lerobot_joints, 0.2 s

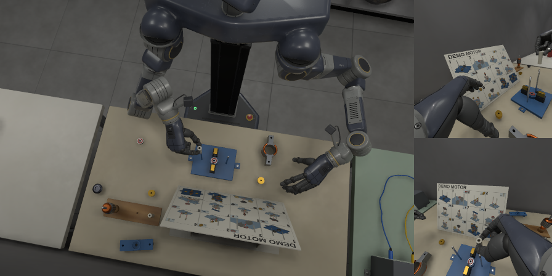R joints 30 39 -42 136 41 -104 66, 386 -46 1082, 2 62 -79, 100 -4 0, 3, tips 15 33 124, 16 57 126, 6 45 63, -10 43 56, -22 42 50. L joints 104 63 -86 104 119 -63 -27, 396 285 1012, 6 -62 -78, -88 33 -33, 96, tips 15 12 123, 21 -106 124, 4 -106 125, -13 -107 122, -28 -104 102. Torso joints 589. Base. Camera 603 33 2010, -27 -6 -96, -18 98 -1
{"right_j1.pos": 30.0, "right_j2.pos": 39.1, "right_j3.pos": -41.7, "right_j4.pos": 135.7, "right_j5.pos": 41.4, "right_j6.pos": -103.5, "right_j7.pos": 65.9, "right_grip.pos": 3, "right_thumb_x.pos": 15.3, "right_thumb_y.pos": 32.8, "right_thumb_z.pos": 124.4, "right_index_x.pos": 15.8, "right_index_y.pos": 56.9, "right_index_z.pos": 125.9, "right_middle_x.pos": 6.4, "right_middle_y.pos": 45.2, "right_middle_z.pos": 62.7, "right_ring_x.pos": -10.0, "right_ring_y.pos": 43.3, "right_ring_z.pos": 55.5, "right_little_x.pos": -21.9, "right_little_y.pos": 41.9, "right_little_z.pos": 50.4, "left_j1.pos": 104.3, "left_j2.pos": 62.5, "left_j3.pos": -86.1, "left_j4.pos": 104.2, "left_j5.pos": 119.1, "left_j6.pos": -63.0, "left_j7.pos": -27.2, "left_grip.pos": 100, "left_thumb_x.pos": 15.0, "left_thumb_y.pos": 12.1, "left_thumb_z.pos": 123.1, "left_index_x.pos": 21.1, "left_index_y.pos": -105.7, "left_index_z.pos": 124.2, "left_middle_x.pos": 4.0, "left_middle_y.pos": -106.3, "left_middle_z.pos": 125.3, "left_ring_x.pos": -12.5, "left_ring_y.pos": -106.9, "left_ring_z.pos": 121.6, "left_little_x.pos": -28.1, "left_little_y.pos": -104.4, "left_little_z.pos": 102.2, "t1.pos": 588.6, "forward.pos": 0.0, "left.pos": 0.0, "turn_left.pos": 0.0}

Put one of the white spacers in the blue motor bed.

{"right_j1.pos": 31.6, "right_j2.pos": 34.1, "right_j3.pos": -44.3, "right_j4.pos": 136.2, "right_j5.pos": 39.5, "right_j6.pos": -101.1, "right_j7.pos": 61.7, "right_grip.pos": 0, "right_thumb_x.pos": 16.4, "right_thumb_y.pos": 44.3, "right_thumb_z.pos": 121.1, "right_index_x.pos": 17.5, "right_index_y.pos": 45.2, "right_index_z.pos": 122.0, "right_middle_x.pos": 6.3, "right_middle_y.pos": 45.3, "right_middle_z.pos": 62.6, "right_ring_x.pos": -10.1, "right_ring_y.pos": 43.6, "right_ring_z.pos": 55.4, "right_little_x.pos": -21.6, "right_little_y.pos": 41.9, "right_little_z.pos": 50.3, "left_j1.pos": 104.3, "left_j2.pos": 62.5, "left_j3.pos": -86.1, "left_j4.pos": 104.2, "left_j5.pos": 119.1, "left_j6.pos": -63.0, "left_j7.pos": -27.2, "left_grip.pos": 100, "left_thumb_x.pos": 15.0, "left_thumb_y.pos": 12.1, "left_thumb_z.pos": 123.1, "left_index_x.pos": 21.1, "left_index_y.pos": -105.7, "left_index_z.pos": 124.2, "left_middle_x.pos": 4.0, "left_middle_y.pos": -106.3, "left_middle_z.pos": 125.3, "left_ring_x.pos": -12.5, "left_ring_y.pos": -106.9, "left_ring_z.pos": 121.6, "left_little_x.pos": -28.2, "left_little_y.pos": -104.4, "left_little_z.pos": 102.2, "t1.pos": 588.7, "forward.pos": 0.0, "left.pos": -0.1, "turn_left.pos": 0.0}
